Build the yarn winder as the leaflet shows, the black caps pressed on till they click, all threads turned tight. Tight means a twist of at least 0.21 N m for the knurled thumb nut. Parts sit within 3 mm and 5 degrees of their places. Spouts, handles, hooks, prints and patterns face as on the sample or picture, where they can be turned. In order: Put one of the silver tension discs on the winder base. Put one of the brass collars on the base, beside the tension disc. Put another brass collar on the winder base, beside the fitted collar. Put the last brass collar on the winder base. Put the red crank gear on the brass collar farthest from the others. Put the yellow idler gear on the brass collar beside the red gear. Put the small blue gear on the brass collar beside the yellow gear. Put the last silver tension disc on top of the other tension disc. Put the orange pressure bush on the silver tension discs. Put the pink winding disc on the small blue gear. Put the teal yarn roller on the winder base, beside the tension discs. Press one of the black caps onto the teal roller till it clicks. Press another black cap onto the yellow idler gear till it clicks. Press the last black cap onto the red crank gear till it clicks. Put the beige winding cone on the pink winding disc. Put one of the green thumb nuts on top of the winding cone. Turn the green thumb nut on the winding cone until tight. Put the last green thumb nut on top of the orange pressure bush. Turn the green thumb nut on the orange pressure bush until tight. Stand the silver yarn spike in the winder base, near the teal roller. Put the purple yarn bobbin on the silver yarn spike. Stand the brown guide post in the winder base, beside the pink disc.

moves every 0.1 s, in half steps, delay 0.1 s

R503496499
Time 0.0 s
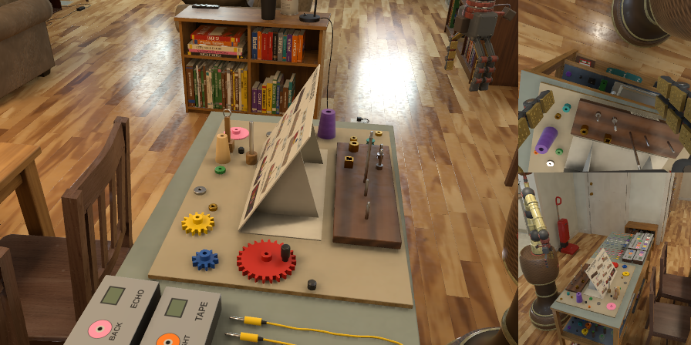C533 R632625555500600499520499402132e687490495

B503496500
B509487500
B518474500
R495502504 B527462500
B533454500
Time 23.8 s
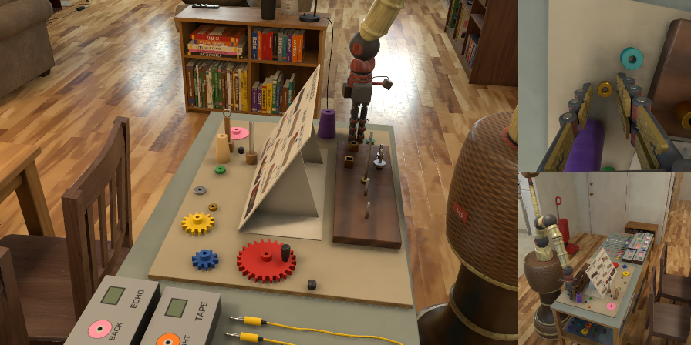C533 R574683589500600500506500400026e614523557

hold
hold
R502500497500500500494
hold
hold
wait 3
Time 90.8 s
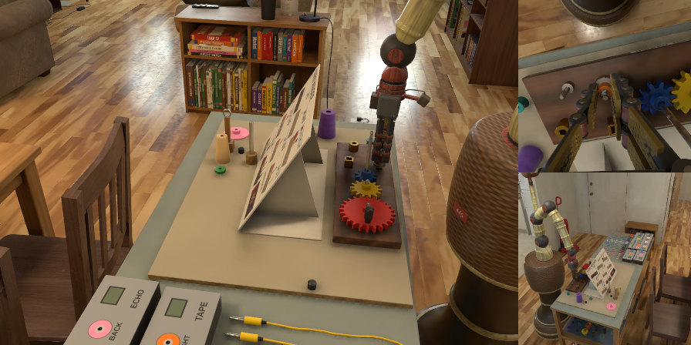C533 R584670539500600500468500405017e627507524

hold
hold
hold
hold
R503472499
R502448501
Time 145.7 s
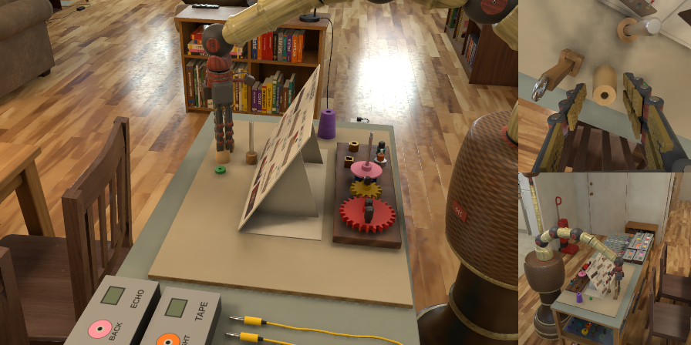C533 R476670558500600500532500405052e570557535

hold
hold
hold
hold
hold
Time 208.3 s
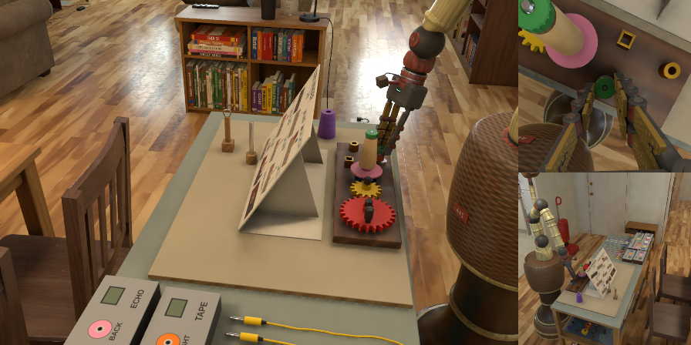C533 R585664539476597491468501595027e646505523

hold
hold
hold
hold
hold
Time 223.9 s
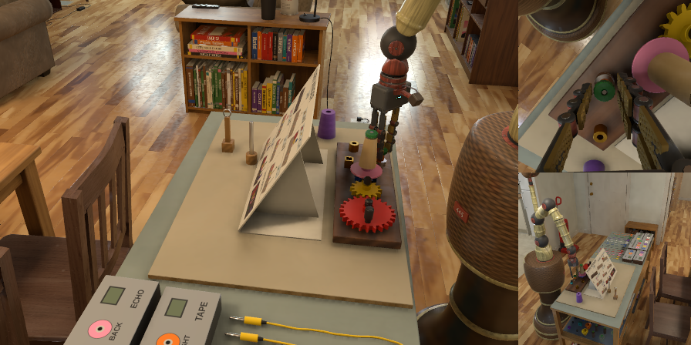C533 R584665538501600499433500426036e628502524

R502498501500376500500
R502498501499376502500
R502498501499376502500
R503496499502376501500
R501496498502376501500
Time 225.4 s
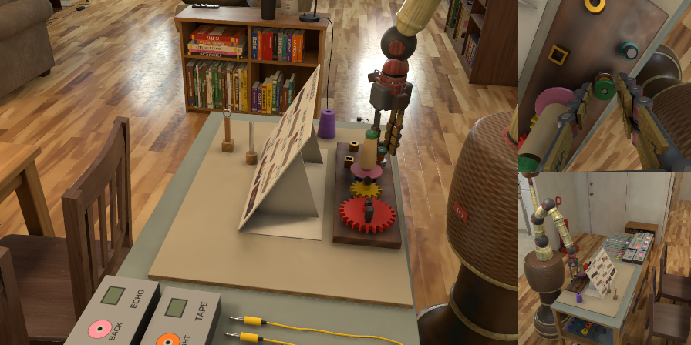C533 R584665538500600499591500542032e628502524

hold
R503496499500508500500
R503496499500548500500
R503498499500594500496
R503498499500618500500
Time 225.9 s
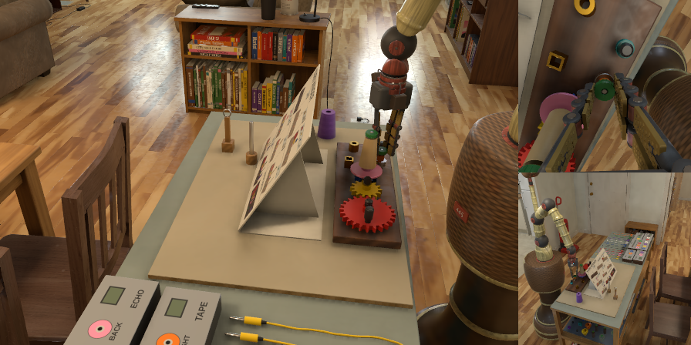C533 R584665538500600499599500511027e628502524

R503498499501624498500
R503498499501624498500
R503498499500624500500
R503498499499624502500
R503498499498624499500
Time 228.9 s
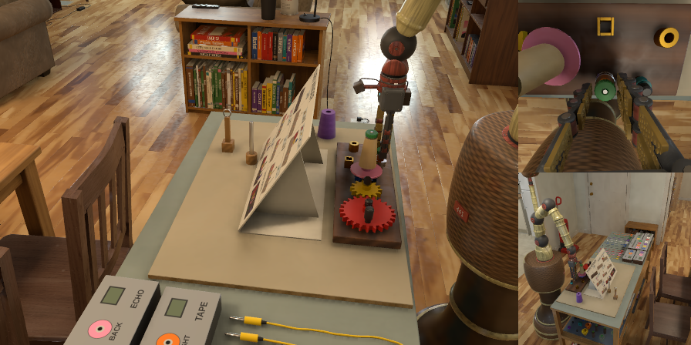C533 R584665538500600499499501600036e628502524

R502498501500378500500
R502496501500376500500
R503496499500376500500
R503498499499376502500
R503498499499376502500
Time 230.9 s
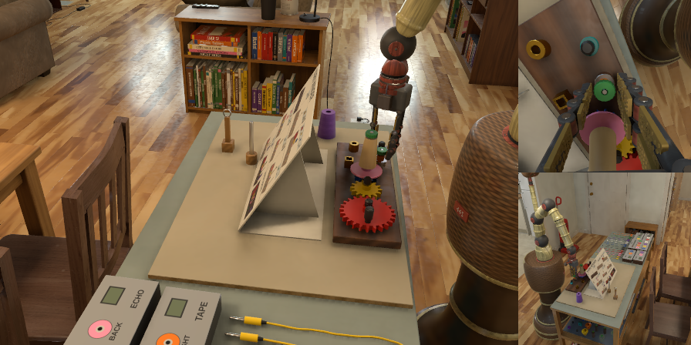C533 R584665538501600500594499467036e628503524

R502496501500376500500
R503498499499384502488
R503498499499426502500
R503498499500470500500
hold
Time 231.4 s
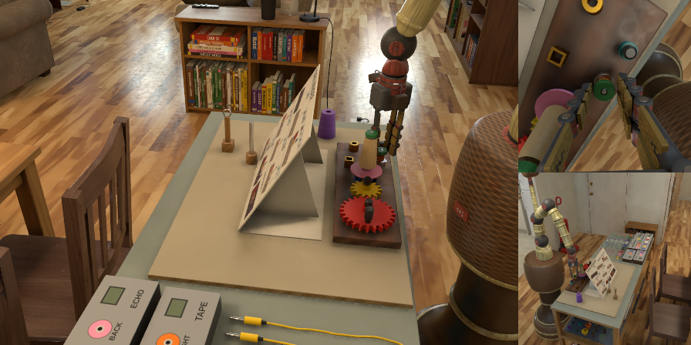C533 R584665539500600499591500541036e628503524

hold
hold
hold
hold
R503496499500508500495
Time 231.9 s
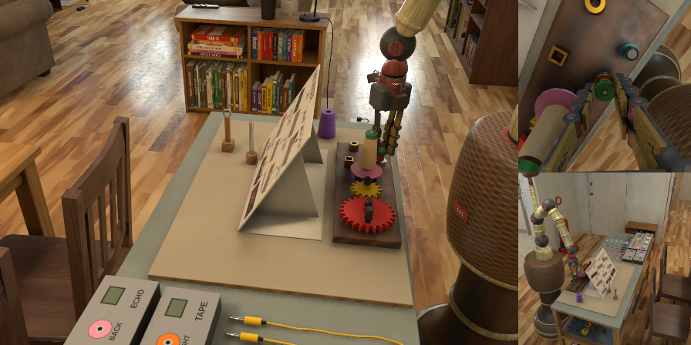C533 R584665539501600499591500542027e628503524

R503496499500548500500
R503496499500594500500
R503496499500618500500
R503496499500624500500
R503496499500624500500
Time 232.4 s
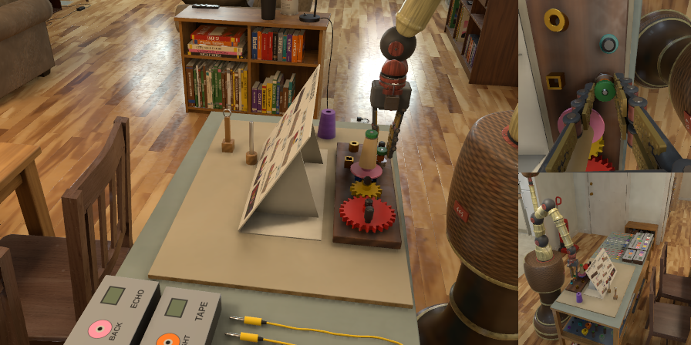C533 R584665539500600499598500479027e628503524

R503496499500624500500
R503496499500624500500
R503496499500624500500
R503496499500624500500
R503496499500624500500
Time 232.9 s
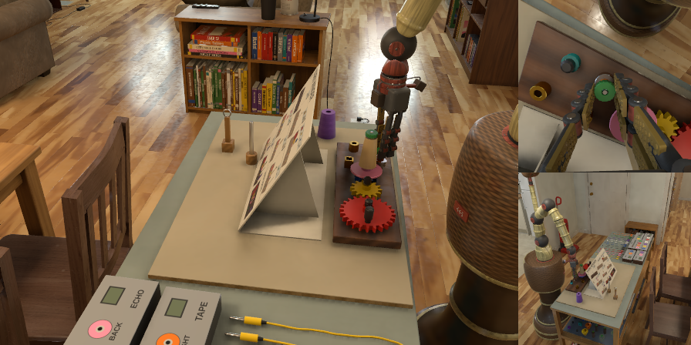C533 R584665539500600500526500403027e628503524

R501496498500624500500
R501496498500624500500
R501496498500624500500
R501496498500624500500
R500496500500624500500
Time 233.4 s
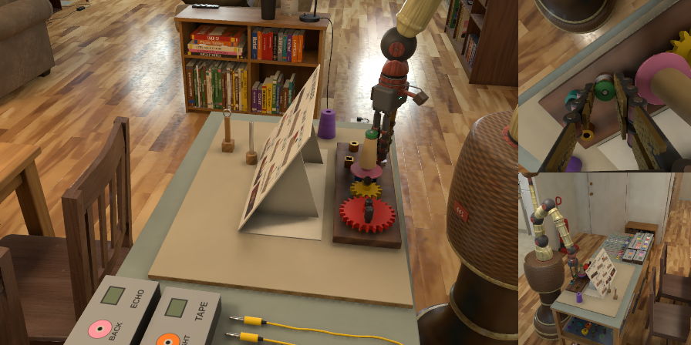C533 R584665539500600500426500432027e628503524

R502496501500624500500
R502496501500624500500
R502496501500624500500
R502496501500624500500
R502496501500624500500
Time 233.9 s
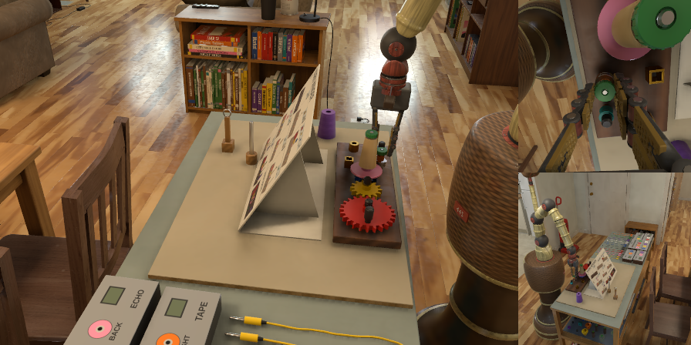C533 R584665538500600499410501544027e628503524

R502496501500624500500
R502496501500624500500
R502496501500624500500
R502496501500616500510
R502496501500576500509
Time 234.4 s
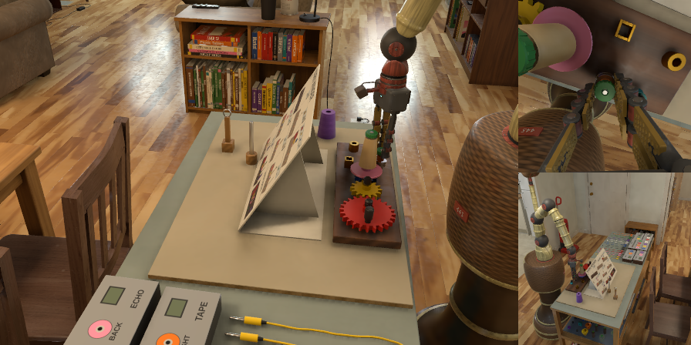C533 R584666538500600499496501600027e628503524

R502496501500532500500
hold
hold
R503498499
hold
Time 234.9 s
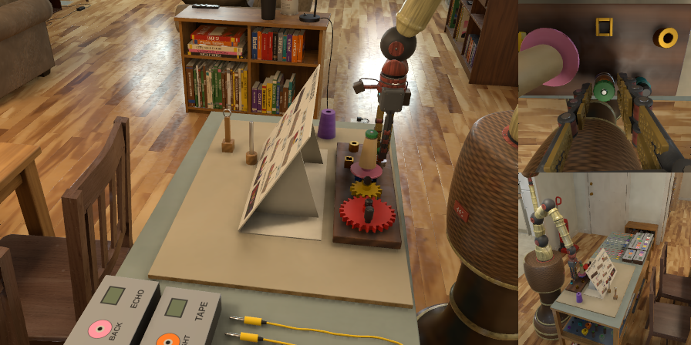C533 R584665539500600499510501599036e628503524

hold
R503498499500452500500
R503498499500402500500
R503498499500378500500
R503498499500376500500
R503496499500376500500
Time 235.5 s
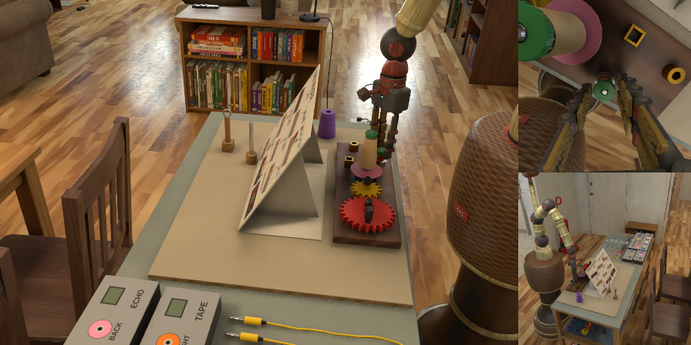C533 R584666539501600499448501586036e628503524

R503496499500376500500
R503496499499376502500
R503498499499376502500
R503498499500376500500
R503498499500376500500
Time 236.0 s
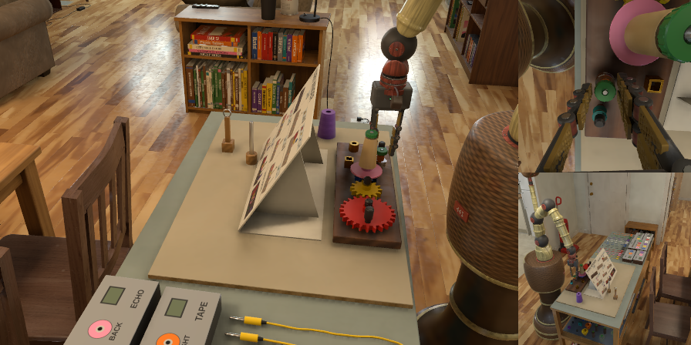C533 R584666538500600499402500482036e628503524

R500496500500376500500
R502496501500376500500
R503498499500376500500
R503498499500376500500
R503498499500376500500
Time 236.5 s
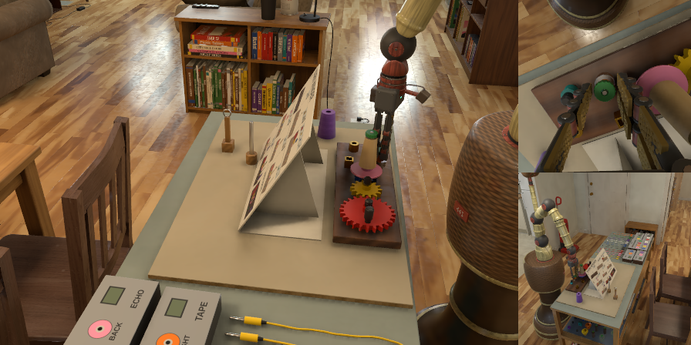C533 R584666538501600499471500404036e628503524

R503496499499376502500
R503498499499376502500
R502498501502376501500
R502498501502376501500
R501496498500376500500
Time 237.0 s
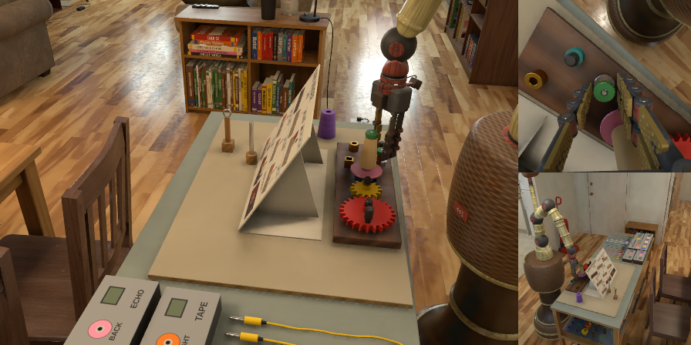C533 R584666539500600500571500430036e628503524

R503496499500376500500
R503498499500376500500
R503498499500376500500
R503498499500384500482
R502496501500426500500
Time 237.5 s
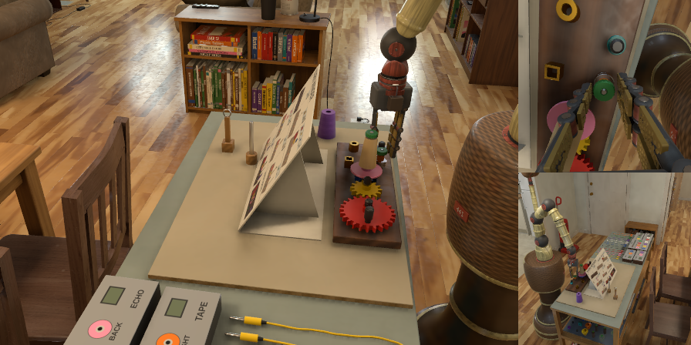C533 R584666538501600500595499530036e628503524

R502496501499470502500
hold
hold
hold
hold
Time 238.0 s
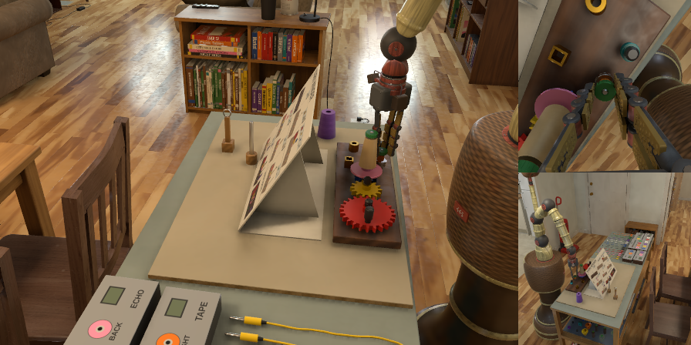C533 R584665538500600499591500542027e629503524

hold
R504498500501508498500
R504498500501548498500
R504498500501592498500
R505498499501618498500
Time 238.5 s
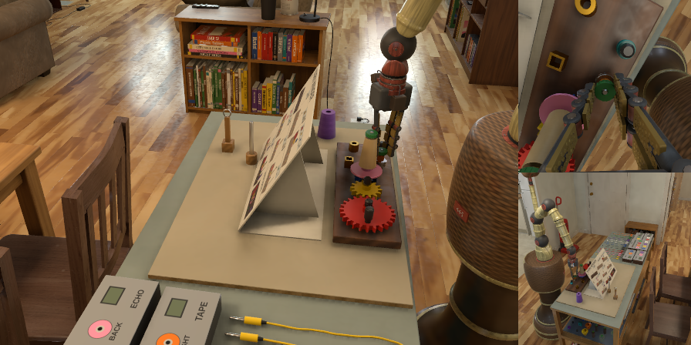C533 R584666539500600499599500512026e629503524

R505498499500622500500
R505498499500624500500
R504498498498624499500
R504498498498624499500
R504498498498624499500
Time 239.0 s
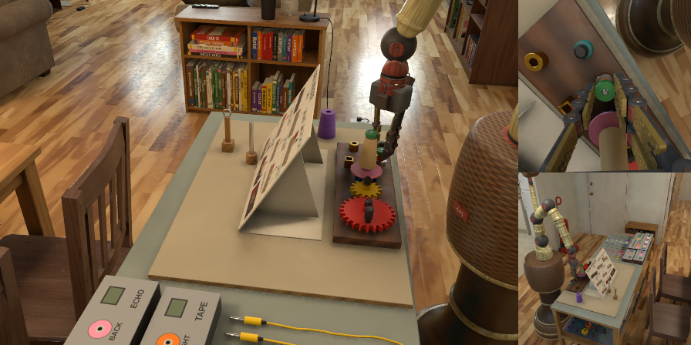C533 R584666539500600500567500426026e629503524

R504498498498622499500
R504498498498622499500
R504498498498624499500
R504498498498624499500
R503498499498622499500
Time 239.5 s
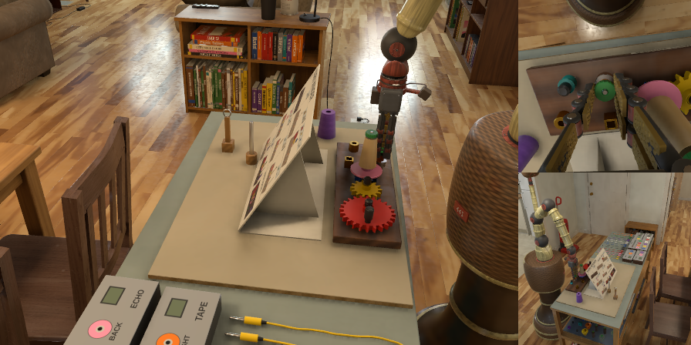C533 R584666539500600500456500410026e628503524

R501498498498622499500
R501498498500622500500
R501498498500622500500
R501498498500622500500
R503498499500618500500
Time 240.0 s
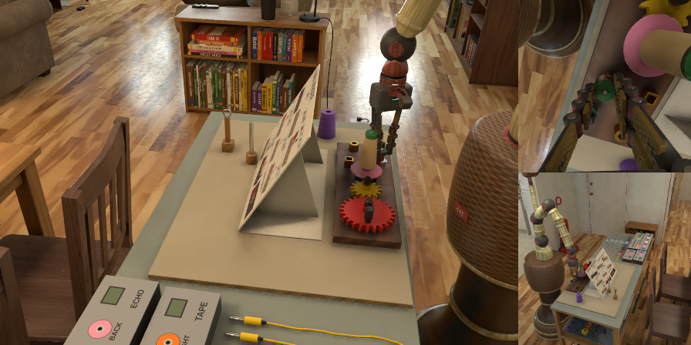C533 R584666538501600499400501496026e628503524

R503498499500598500500
R503498499500578500500
R503498499500568500500
R503498499500564500500
R502498501500564500500
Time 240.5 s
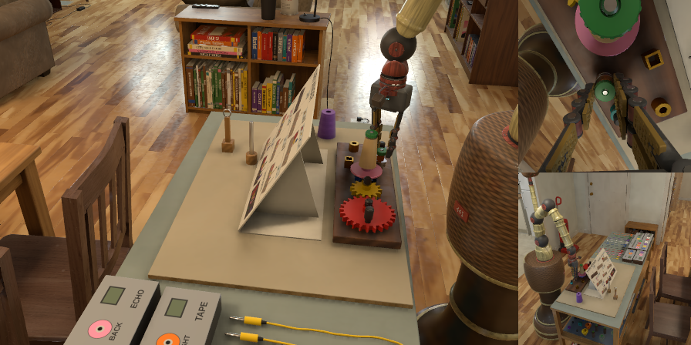C533 R584666538500600499422501563026e628503524

R502498501500564500500
R502498501500566500500
R503498502500566500500
R506498501500566500500
R506498501501562498500
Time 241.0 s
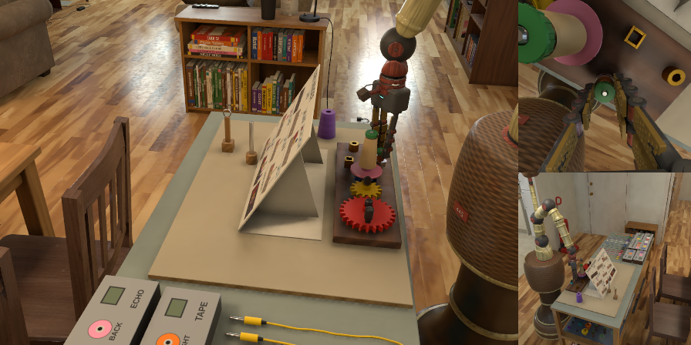C533 R583666538500600499467501594026e628503524

R507498499501542498500
hold
R507498499
hold
R507498499500504500510
R507498499500504500509
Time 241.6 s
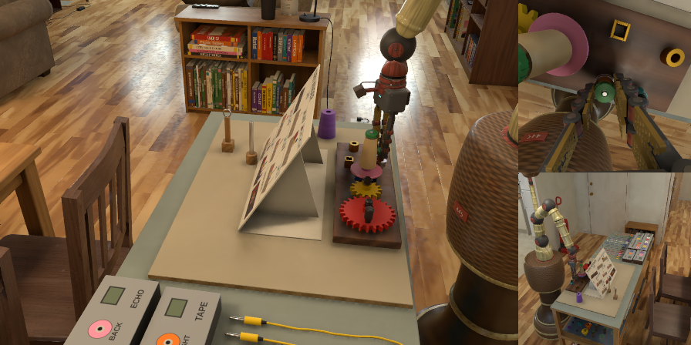C533 R583666538500600500484500599026e628503524

hold
hold
hold
hold
hold
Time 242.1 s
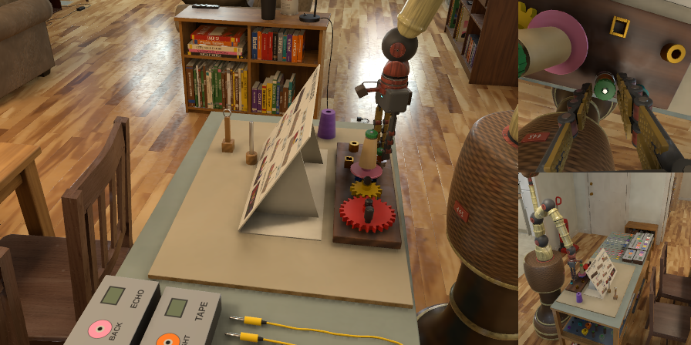C533 R584666538500600500486500599035e628503524

hold
hold
R502474501
R499448502
R482418504500500500500
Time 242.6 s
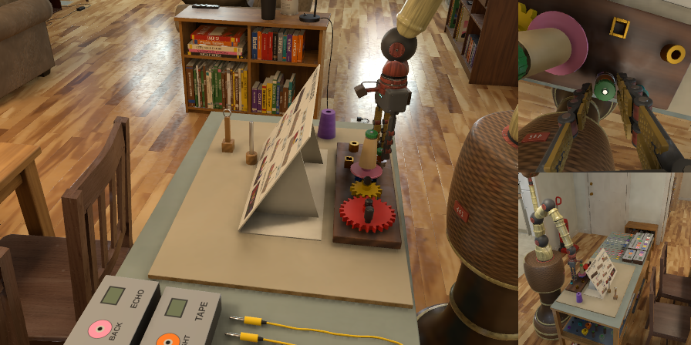C533 R584663539500600500486500599035e632501523

R464400507
R443390511500502500500
R432390514500502500497
R425394515499502497500
R422398516498504499500
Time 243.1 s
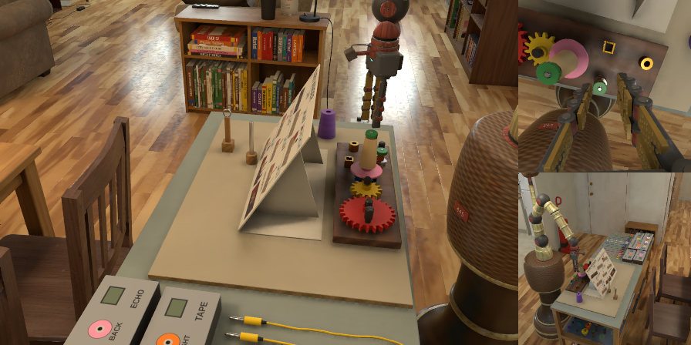C533 R574641540499600500487500599035e641494519

R417400517500504500500
R414402518
R405414517500502500500
R397434520
R387468521500498500500
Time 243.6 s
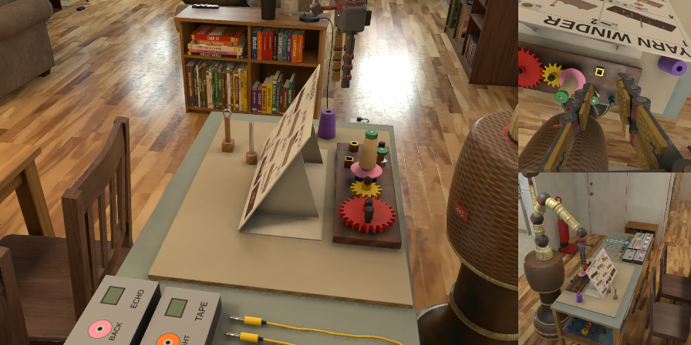C533 R549615545500600499489501599032e634494521

R380502521
R382538521499494502497
R392562519501494503500
R402578518501492503500
R408582517501494503500
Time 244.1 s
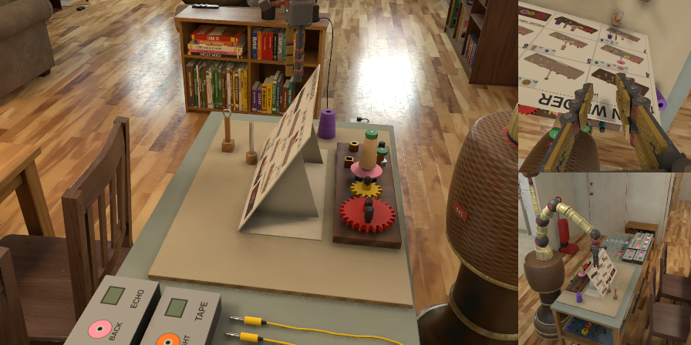C533 R520621551501600499486501599032e608507527

R411588514501494503500
R416590514501494503500
R431584512501494503500
R449572508
R475542504
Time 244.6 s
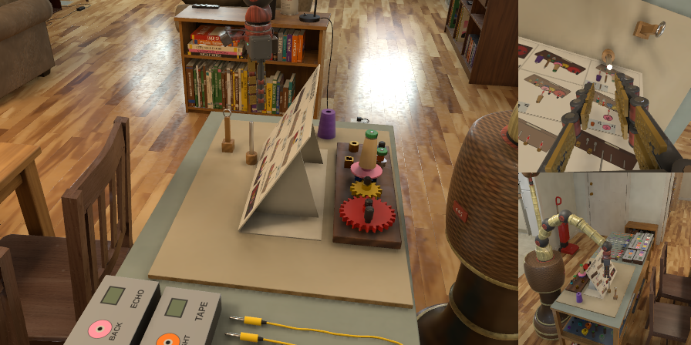C533 R501641554502600499481501598029e590523531

R493516501
R501500498
hold
hold
hold
